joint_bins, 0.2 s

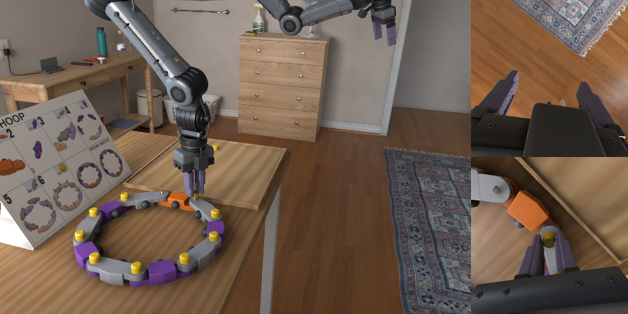R joints 9 70 -52 81 -47 -13 115, 288 -536 59, 0 0 -100, 48 88 0, 21. L joints 39 17 -14 83 16 -108 22, 639 354 386, 21 28 -94, 57 -81 -11, 94. Torso joints 629. Base. Camera 762 -1337 561, -37 84 -40, 91 41 2

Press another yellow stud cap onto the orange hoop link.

128 125 127 124 129 128 126 0 128 128 128 128 128 128 128 255 128 128 128 128
